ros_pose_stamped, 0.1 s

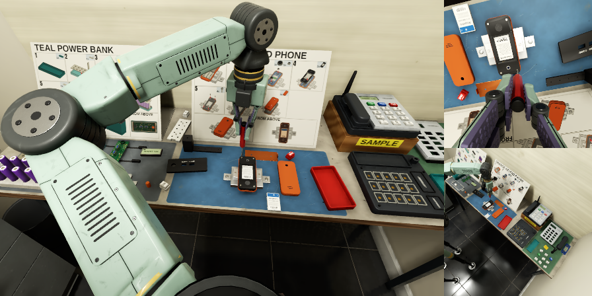R 677 -23 948, 0 0 -100, 22 97 0, 13. Base. Head 4 45. Camera 237 5 1319, 70 5 -71, 6 -100 0
pose: {position: {x: 0.6775, y: -0.0230, z: 0.9482}, orientation: {x: -0.112, y: -0.994, z: 0.001, w: 0.000}}
gripper: {position: 0.0127}
base: {forward: 0.0000, left: 0.0000, turn_left: 0.000}
head: {pan: 0.065, tilt: 0.789}

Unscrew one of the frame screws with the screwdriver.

pose: {position: {x: 0.6775, y: -0.0230, z: 0.9482}, orientation: {x: -0.357, y: -0.934, z: 0.001, w: 0.000}}
gripper: {position: 0.0000}
base: {forward: -0.0002, left: -0.0002, turn_left: 0.000}
head: {pan: 0.062, tilt: 0.789}
